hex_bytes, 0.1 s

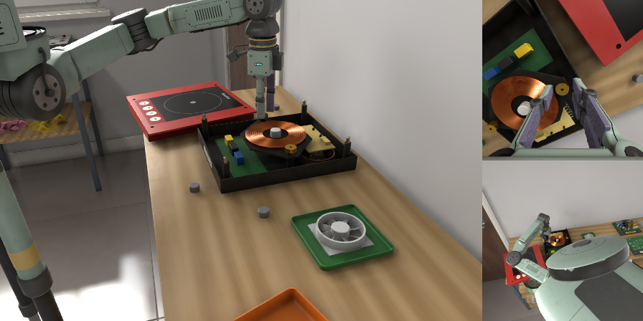R 43 362 894, 0 100 0, 28 0 96, 35. Base. Camera 441, -2 50 87, 100 3 0

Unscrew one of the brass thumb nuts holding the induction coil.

80A80481C800800800DFF800800800
